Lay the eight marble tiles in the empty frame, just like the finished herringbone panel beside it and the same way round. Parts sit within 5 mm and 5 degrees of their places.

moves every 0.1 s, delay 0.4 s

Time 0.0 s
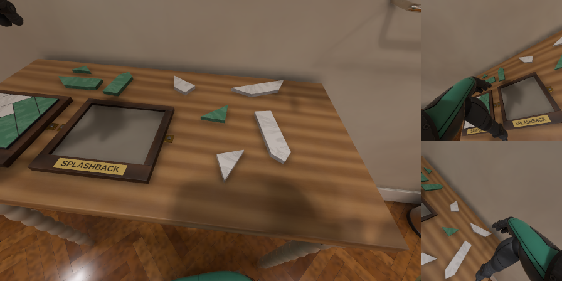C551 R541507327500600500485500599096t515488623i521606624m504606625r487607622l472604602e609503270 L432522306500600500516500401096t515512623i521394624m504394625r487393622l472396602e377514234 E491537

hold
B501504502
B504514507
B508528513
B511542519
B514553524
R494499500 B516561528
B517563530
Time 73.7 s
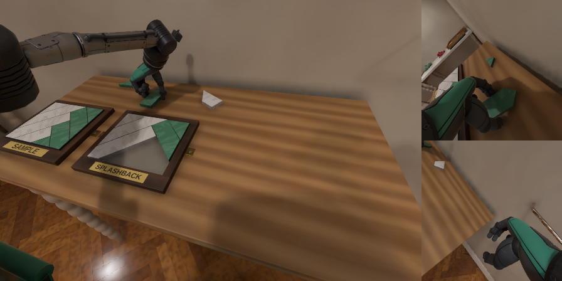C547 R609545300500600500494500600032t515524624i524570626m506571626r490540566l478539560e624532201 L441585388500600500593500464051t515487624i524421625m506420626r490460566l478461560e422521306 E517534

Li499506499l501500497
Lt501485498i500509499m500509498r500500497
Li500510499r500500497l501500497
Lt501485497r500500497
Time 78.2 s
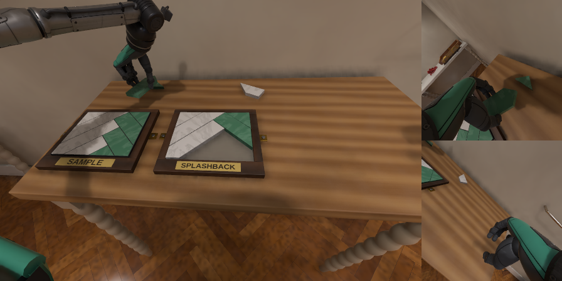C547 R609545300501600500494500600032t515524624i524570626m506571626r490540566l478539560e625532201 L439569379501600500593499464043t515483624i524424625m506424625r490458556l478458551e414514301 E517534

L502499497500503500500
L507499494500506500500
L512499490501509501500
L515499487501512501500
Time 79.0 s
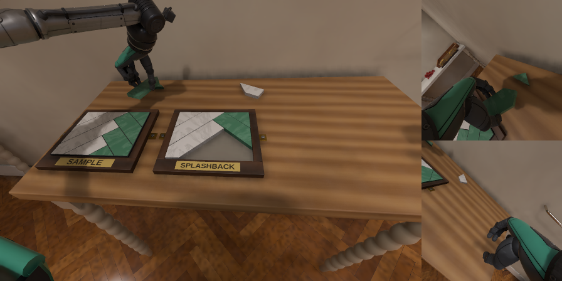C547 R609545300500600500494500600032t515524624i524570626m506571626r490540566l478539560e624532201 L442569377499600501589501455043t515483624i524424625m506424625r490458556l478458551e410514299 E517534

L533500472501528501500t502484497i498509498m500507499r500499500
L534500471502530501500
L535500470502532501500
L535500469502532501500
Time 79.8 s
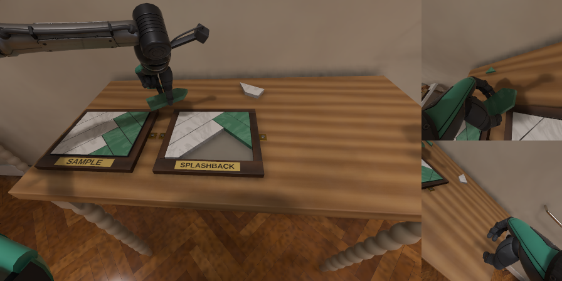C547 R609545299500600500494500600032t515524624i524570626m506571626r490540566l478539560e624532201 L465569357497600507538507408043t515483624i523424625m506424626r490457556l478458551e399514292 E517534

L534500470502532499500
L534500470502531498500
L534500470502531498500e498501498
L534501470502531498500
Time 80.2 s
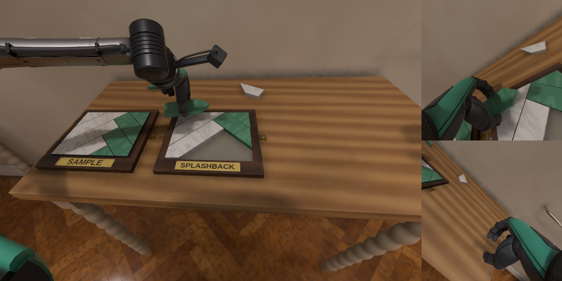C547 R609545300500600500494500600032t515524624i524570626m506571626r490540566l478539560e624532201 L480570346500599511495511401043t515483624i523424625m506424626r490457556l478458551e397515290 E517534

L533504472502530498500
L530508475502527498500
L523514481501521498500
L514518488500513498500
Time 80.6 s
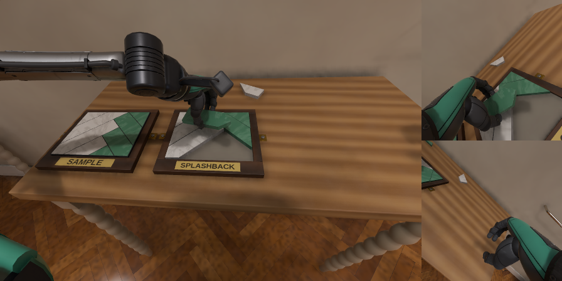C547 R609545300500600500494500600032t515524624i524570626m506571626r490540566l478539560e624532201 L494570333507599513454515413043t515483624i523424625m506424626r490457556l478458551e396515289 E517534

L506514495500506499500
Lt500483497
hold
hold
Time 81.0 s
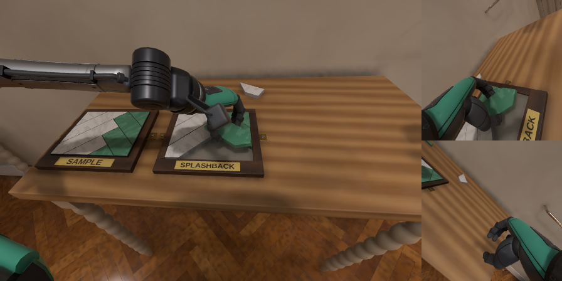C547 R609545299500600500494500600032t515524624i524570626m506571626r490540566l478539560e624532201 L505574324513598512427518434044t515483624i523424625m506424626r490457556l478458551e397517291 E517534

L500500500500500500500
L501500500501502501500
L501501500
L501502500
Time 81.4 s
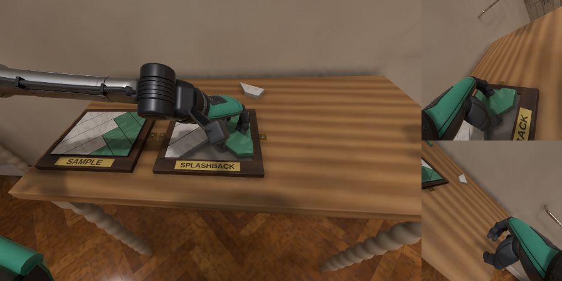C547 R609545299500600500494500600032t515524624i524570626m506571626r490540566l478539560e624532201 L506576323514598512425518436043t514483624i523424625m506424626r490457556l478458551e397518292 E517534

L500504500e502499501
L500504500e502499501
L500504500e501501501
L500505499e500502501
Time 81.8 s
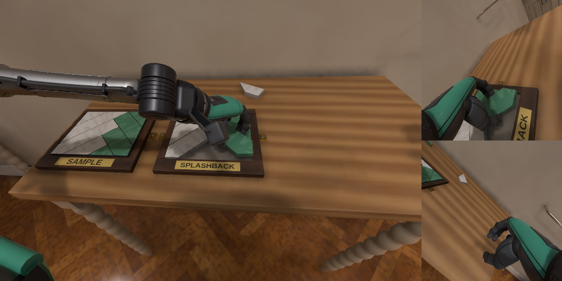C547 R609545299500600500494500600032t515524624i524570626m506571626r490540566l478539560e624532201 L506577324514598512424518438043t514483624i523424625m506424626r490457556l478458551e398518292 E517534

L500505500e500502501
L500504500e500501501
L500504499e500501501
hold
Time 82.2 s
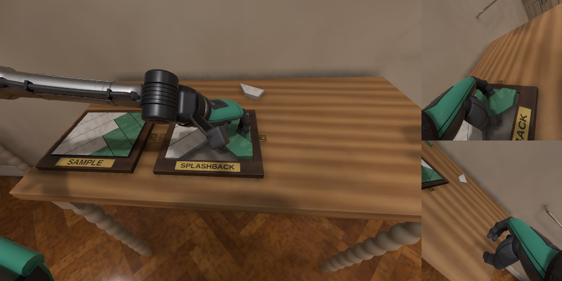C547 R609545300500600500494500600032t515524624i524570626m506571626r490540566l478539560e624532201 L506579324513598512424518437043t514483624i523424625m506424626r490457556l478458551e398519293 E517534

hold
L500499500
hold
hold
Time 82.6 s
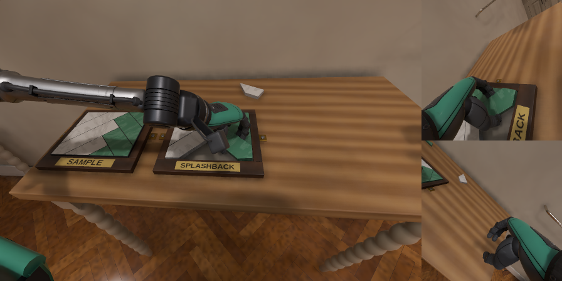C547 R609545300500600500494500600032t515524624i524570626m506571626r490540566l478539560e624532201 L507581324514598512424519437043t514483624i523424625m506424626r490457556l478458551e399519293 E517534

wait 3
L500499499501500500500
L500499499501499500500
hold
hold
L500500499t501488498i500506499m500506498
Lt500496500i500502500m500502500
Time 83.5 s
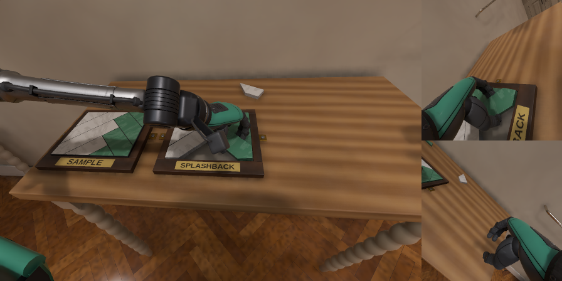C547 R609545300500600500494500600032t515524624i524570626m506571626r490540566l478539560e624532201 L507581324514598513424519438043t514483624i523424625m506424626r490457556l478458551e399519293 E517534

Lt500501500i500499500m500499500
Lt500501500i500499500
Lt500501500i500498500m500498500
Lt500502500i500497500m500497500
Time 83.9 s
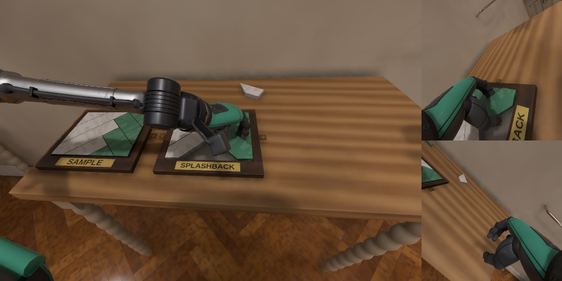C547 R609545300500600500494500600032t515524624i524570626m506571626r490540566l478539560e624532201 L507581324514598513425519437044t514483624i523424625m506424626r490457556l478458551e399519293 E517534

Lt500504500i500496500m500495500r500501501l500501501
Lr500501502
Lt501502500r500502506l501502505
Lr500501504l501501504
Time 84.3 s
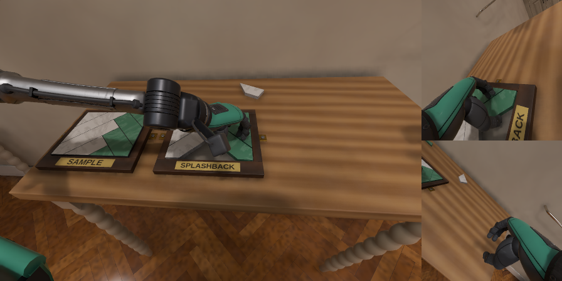C547 R609545300500600500494500600032t515524624i524570626m506571626r490540566l478539560e624532201 L507581324514598513425519437048t514485625i523422625m506422626r490457556l478458551e399519293 E517534

L500498500t501496500i500503500m500504500r500501508l501502507
L500492500t500491500i500508500m500509500
L501484502t500503500i500497500m500497500r500500502l500500502
L504478510500499500500t500507500i500493500m500493500r500500501l500500501
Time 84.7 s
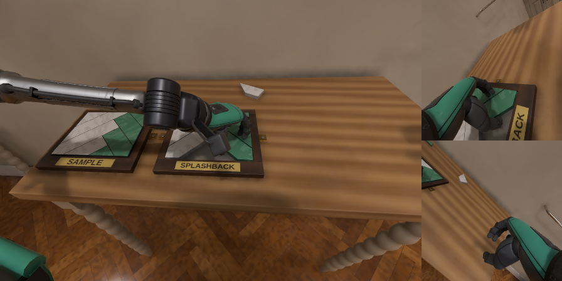C547 R609545300500600500494500600032t515524624i524570626m506571626r490540566l478539560e624532201 L507581324514598513425519437054t515488624i523419625m506418626r490459561l479460555e399519293 E517534

L508477522499497501500
L513483537498496502500
L518490550497495503500e531486517
L520497557497494503500e540488520
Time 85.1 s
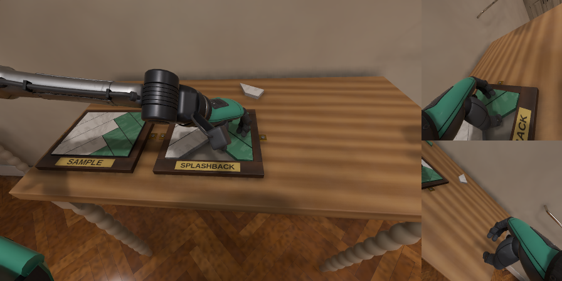C547 R609545300500600500494500600032t515524624i524570626m506571626r490540566l478539560e624532201 L507576325514598513425519437054t515488625i523419625m506418626r490459565l479461559e399517293 E517534

L521498560497493503500e543492520
L522498561497493503500e546499520
L522499561497493503500e549504518
L521501562497493503500e553509517
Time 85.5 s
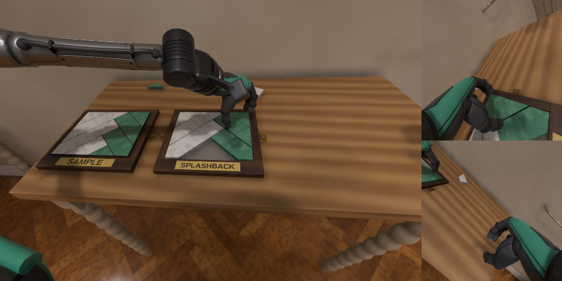C547 R609545299500600500494500600032t515524624i524570626m506571626r490540566l478539560e624532201 L513571343509599510429513431061t515491625i523416625m506415626r490460566l479461559e411512299 E517534

L521501562497493503500e556514514
L520503558498493503500e558519510
L517510550498494502500t500497500i500503500m500503500e558524506
L511517535499496501500t500494500i500502500m500502499
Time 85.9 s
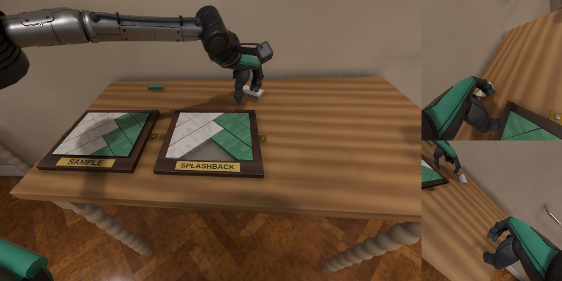C547 R609545300500600500494500600032t515524624i524570626m506571626r490540566l478539560e624532201 L522571367503600505435506424061t515491625i523415625m506415626r490460566l479461559e430513307 E517534

L506520519500498501500t500497500m500502500
L502515508t500496499i500502500m500502499
Lt500501500i500501500m500501500
hold
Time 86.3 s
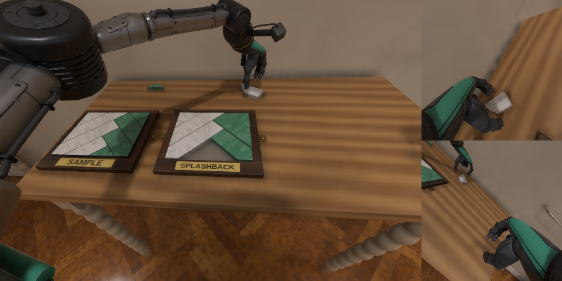C547 R609545300500600500494500600032t515524624i524570626m506571626r490540566l478539560e624532201 L528575387500600500441500420057t515489625i523417625m506417626r490460566l479461559e452522309 E517534

hold
L499500500
L499502500t500503500i500497500m500497500
L498505500
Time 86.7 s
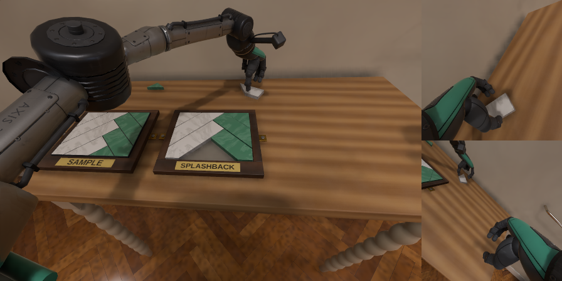C547 R609545300500600500494500600032t515524624i524570626m506571626r490540566l478539560e624532201 L529579389499600500441500419054t515487624i523418625m506418625r490460566l479461559e455525309 E517534

L498510500t500503500m500497500
L498513500
L499513500t500497500i500502500m500501500
L500510500t501492500i500504500m500504500r500500498l500499499
L500505500t500498500i500501500m500501500r499500500l500499500
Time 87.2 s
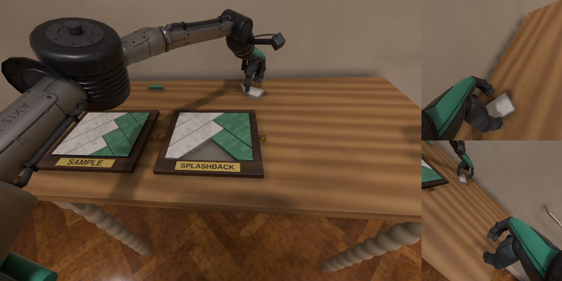C547 R609545300500600500494500600032t515524624i524570626m506571626r490540566l478539560e624532201 L529580389500600501441500419059t515490624i523416625m506416625r490460566l479461559e455525310 E517534

Lt500501500m500501500
L500500500r500500501l500500501
Lt500498500i500503500m500503500
Lt500491500i500509500m500508500
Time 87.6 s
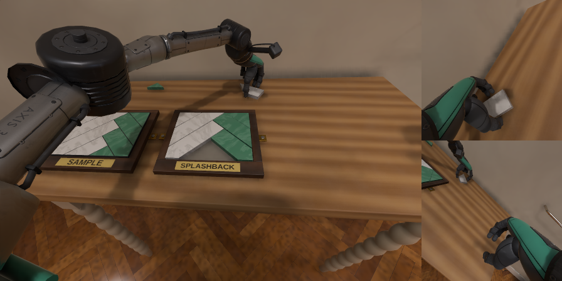C547 R609545300500600500494500600032t515524624i524570626m506571626r490540566l478539560e624532201 L528585389499600501441500419054t515487625i523418625m506417625r490460565l479461559e455527310 E517534

Lt500488500i500512500m500512500
Lt500498500i500501500m500501500
Lt501495499i500500499m500500499r500500498l501500498
Lt501489498i500502499m500501498r500500497
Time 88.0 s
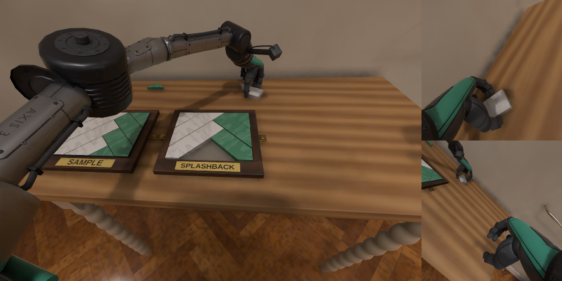C547 R609545300500600500494500600032t515524624i524570626m506571626r490540566l478539560e624532201 L528585389499600501441500419050t515486625i523421625m506420625r490460566l478461560e455528310 E517534

Lt501489498m500504499l501500497
Lt500488498i499508500m500508499r500500497
Lr500500497l501500498
Li499508499l500500498
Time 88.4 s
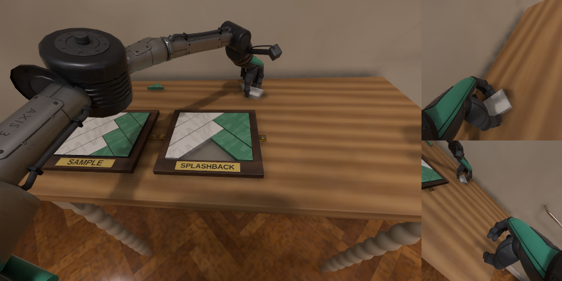C547 R609545300500600500494500600032t515524624i524570626m506571626r490540566l478539560e624532201 L528585389499600501441500419045t515482624i524422625m507422625r490460564l479461558e455528310 E517534

Lr500500497l500500498
Ll500500498
L500496500
L500491499t501487498i500506499r500499497l500499498
L500484499500499500500
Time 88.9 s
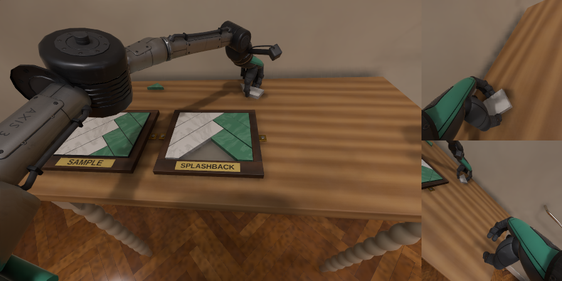C547 R609545300500600500494500600032t515524624i524570626m506571626r490540566l478539560e624532201 L528585389499600501441500419044t515482624i523424625m507424625r490460560l479460555e455528310 E517534

L499477499
L496472493500496500500r499499499l500499499e491480499
L491472484500492499500e478472498
L484477473501485499500e467464495
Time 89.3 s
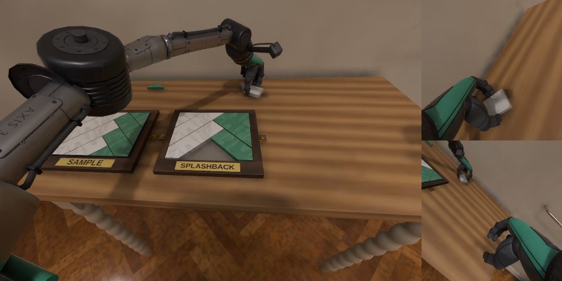C547 R609545300500600500494500600032t515524624i524570626m506571626r490540566l478539560e624532201 L528582389499600501442500419044t515483624i524424625m507424625r490459557l479460553e455526310 E517534

L478485463501480499500r500498499l500499499
L474493454501475500500
L471497449501472500500
L470499447501470500500
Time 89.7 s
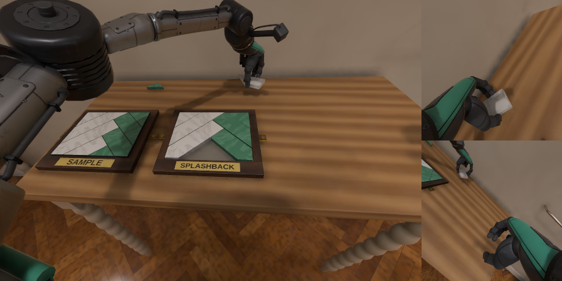C547 R609545300500600500494500600032t515524624i524570626m506571626r490540566l478539560e624532201 L525572383500600502451501413044t515483624i524424625m507424625r490458556l478459552e447516308 E517534

L469500446501470500500e482477487
L469500445501470500500e489478487
L469500445501470501500e493480488
L469501445500469501500e497486491
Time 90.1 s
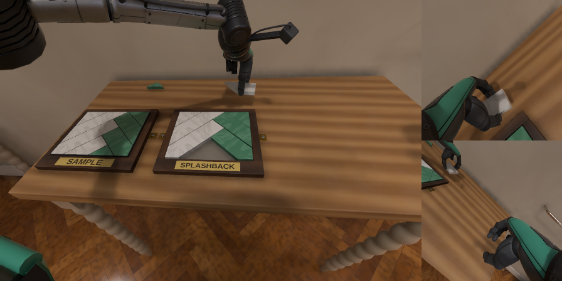C547 R609545300500600500494500600032t515524624i524570626m506571626r490540566l478539560e624532201 L514570364501600504486504401044t515483624i524424625m507424625r490457556l478458551e434504304 E517534

L470500446500469502500e500486492
L471502447500470502500e504489494
L473506450500472502500e506493497
L478512460500478502500e507499501
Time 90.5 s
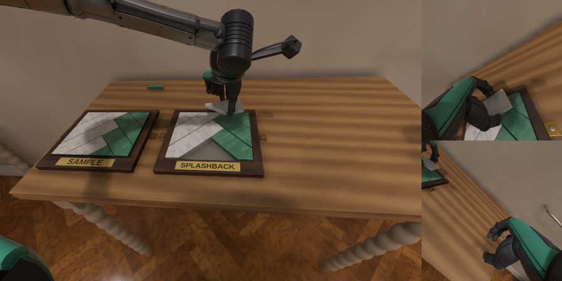C547 R609545300500600500494500600032t515524624i524570626m506571626r490540566l478539560e624532201 L502570342500600507527507404044t515483624i524424625m507424625r490457556l478458551e430496299 E517534

L486518474500486502500e509503504
L493518487499493501500
hold
L500502499
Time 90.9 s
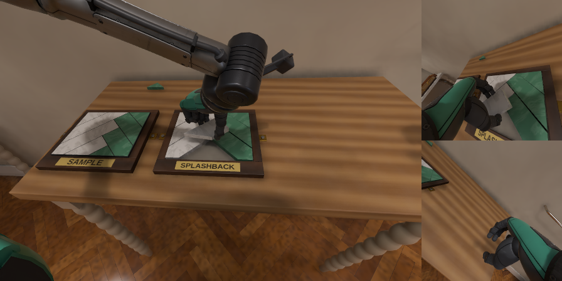C547 R609545300500600500494500600032t515524624i524570626m506571626r490540566l478539560e624532201 L491573323496600508560508421044t515483624i524424625m507424625r490457556l478458551e431493297 E517534

hold
hold
L500500500t502487498m499506498
L500502500500500501500
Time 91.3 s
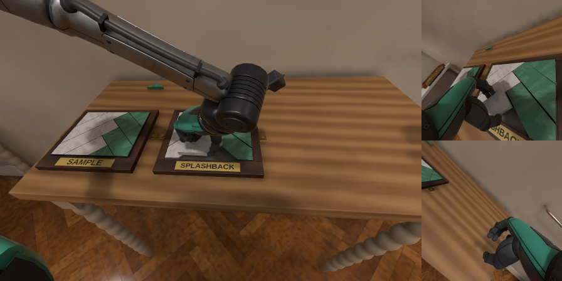C547 R609545300500600500494500600032t515524624i524570626m506571626r490540566l478539560e624532201 L489577320495600507565508424044t515483624i524424625m507424625r490457556l478458551e433494298 E517535

L501503499501500502500
L501504499
L501505499
L500505500
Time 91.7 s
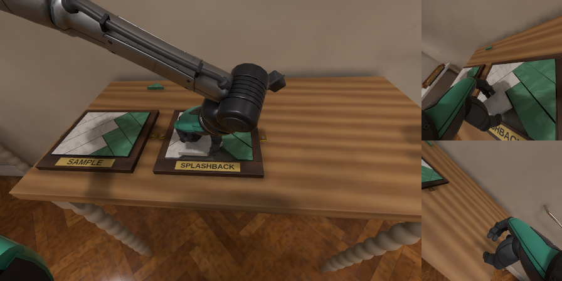C547 R609545300500600500494500600032t515524624i524570626m506571626r490540566l478539560e624532201 L489578320494600506565509424044t516483624i524424625m506424625r490457556l478458551e433495299 E517534

L500504500
hold
hold
hold
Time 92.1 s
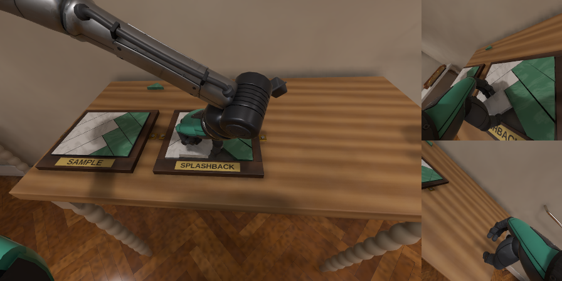C547 R609545300500600500494500600032t515524624i524570626m506571626r490540566l478539560e624532201 L490580320493599507565510424044t516483624i524424625m506424625r490457556l478458551e435495300 E517534

hold
L499499499500501500500
hold
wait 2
Lt500487498
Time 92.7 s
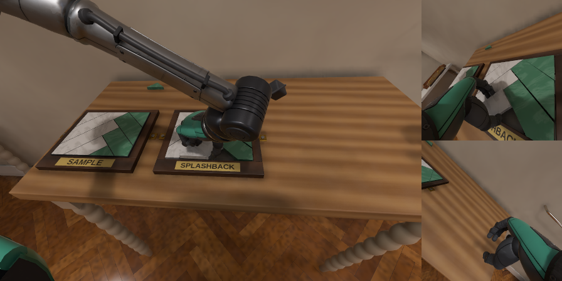C547 R609545300500600500494500600032t515524624i524570626m506571626r490540566l478539560e624532201 L490580320493599507565510424044t516483624i524424625m506424625r490457556l478458551e435496300 E517534

hold
hold
L500499501
hold
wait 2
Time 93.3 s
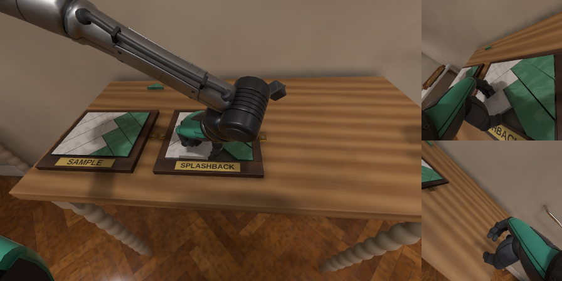C547 R609545300500600500494500600032t515524624i524570626m506571626r490540566l478539560e624532201 L490580320493599507564510424044t516483624i524424625m506424625r490457556l478458551e435496300 E517534

Lt500493499i500503499m500503499
Lt501500500i500501500m500501500
Lt500501500i500499500m500499500
Lt500501500i500498500m500498500
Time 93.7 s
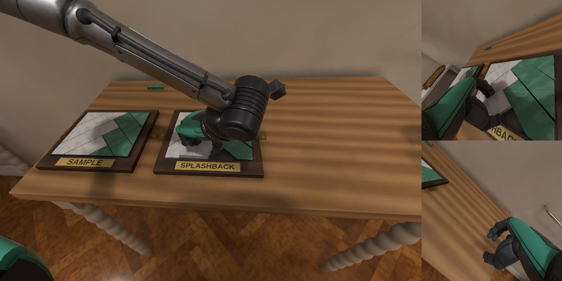C547 R609545300500600500494500600032t515524624i524570626m506571626r490540566l478539560e624532201 L490580320493599507564510424044t516483624i524424625m506424625r490457556l478458551e435496300 E517534

Lt500502500i500497500m500497500
Lt500504500i500496500m500496500r500501502l500501501
Lr500504504l501502505
Lt499502500r500501505l500501503
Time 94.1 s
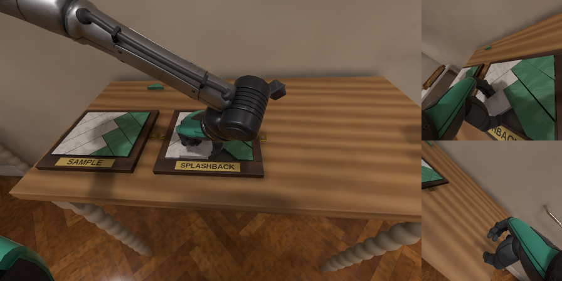C547 R609545300500600500494500600032t515524624i524570626m506571626r490540566l478539560e624532201 L490580320493599507564510424047t516484624i524423625m506423625r490457556l478458551e435496300 E517534

Lr500501503l501502505
Lr500499504l500500503
L500495500t500493500i500506500m500505500r500501506l501501505
L500487500t500488500i500511500m500511500
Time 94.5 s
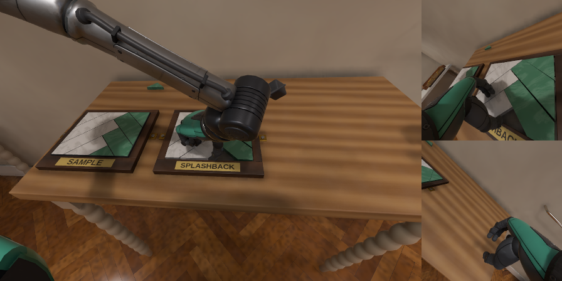C547 R609545300500600500494500600032t515524624i524570626m506571626r490540566l478539560e624532201 L490580320493599507564510424054t516488624i524419625m506419625r490460559l478460554e435496300 E517534

L496481506500502499500t500496500i500502500m500501500r500501502l501501502
L489479517499505499500i500501500m500501500r500500501
L481483532499508499500t500501500i500499500m500499500e465499490
L474489545499512499500e457509491
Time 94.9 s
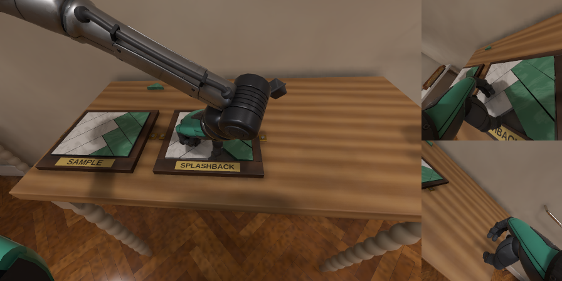C547 R609545300500600500494500600032t515524624i524570626m506571626r490540566l478539560e624532201 L490578320493599507564510424044t515482625i524424625m506424625r490460566l479461559e434495299 E517534

L469496553499514499500t500499500e451526495
L466499557499515499500e451536496
L465501559499515499500e458535494
L466500559499515499500e466532493
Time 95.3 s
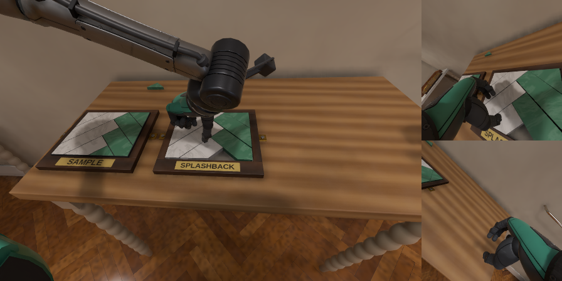C547 R609545300500600500494500600032t515524624i524570626m506571626r490540566l478539560e624532201 L483571331495600507556508417041t515481624i524425625m506425625r490460566l479461560e421495296 E517534

L466500559499515499500
L466500559500515500500
L466500560500515500500
L466500559499515499500
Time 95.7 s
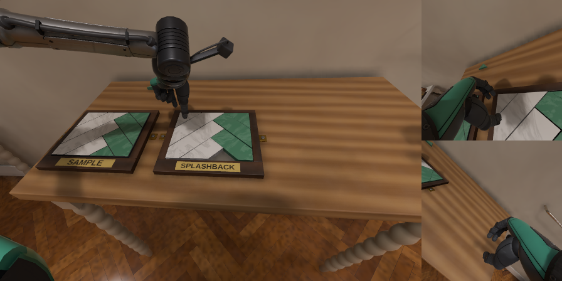C547 R609545300500600500494500600032t515524624i524570626m506571626r490540566l478539560e624532201 L470572354498600504538505408041t515481624i524425625m506425625r490460566l479461560e404509293 E517534

L466500559499515499500e506506507
L467499559500515499500
L469501558500515500500
L470506554500514500500
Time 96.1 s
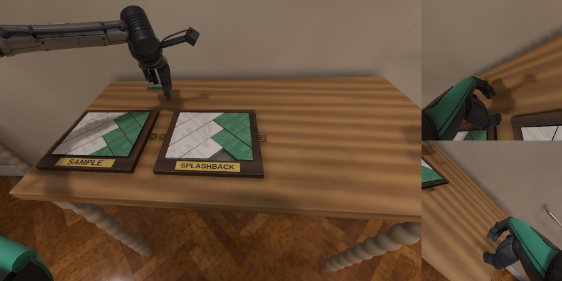C547 R609545300500600500494500600032t515524624i524570626m506571626r490540566l478539560e624532201 L456572378499600502518502402041t515481624i524425625m506425625r490460566l479461560e400515293 E517534

L477513543500511500500t500506500i500494500m500494500
L486520527501506499500t500507500i500493500m500493500
L494519513501503500500
L499511505m500498500
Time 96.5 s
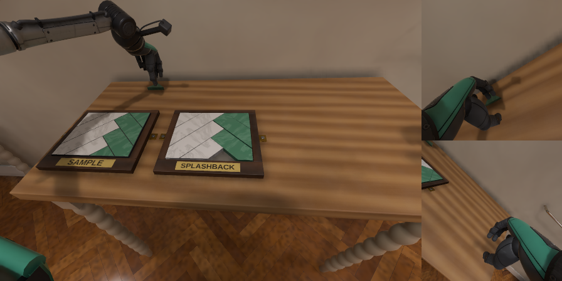C547 R609546300500600500494500600032t515524624i524570626m506571626r490540566l478539560e624533201 L443573400499600500498500400041t515481624i524425625m506425625r490460566l479461560e407519299 E517534

hold
L501500500
hold
Lt500496500i500503500m500502500
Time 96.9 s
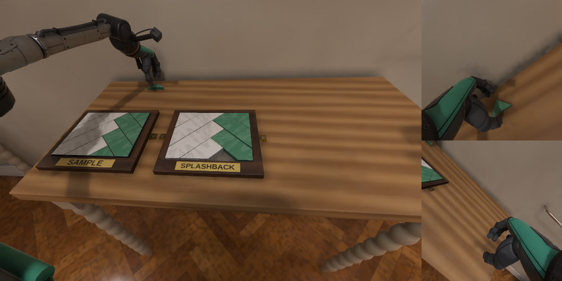C547 R609545300500600500494500600032t515524624i524570626m506571626r490540566l478539560e624532201 L439579407499600500492500400054t515488624i524419625m506418625r490460566l479461560e413524303 E517534

L500502499t500494500i500505500m500505500
L500504498i500505500
L500506498t500496500i500505500m500505500
L500506499t500497500i500501500m500501500r500500499
L500506500t500501500
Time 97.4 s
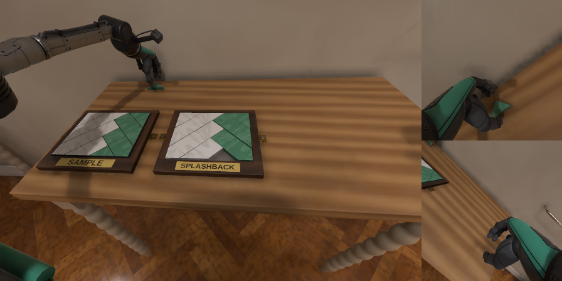C547 R609546300500600500494500600032t515524624i524570626m506571626r490540566l478539560e624532201 L439579408499600500492500400052t515486625i524420625m506419625r490460566l479461560e412524303 E517534

L500505500500499499500t500498500i500501500m500501500
L500505500t500500499i500500501m500500501
L500506500500500500500t500497500i500501500m500501500
L500506500t500501500m500501500
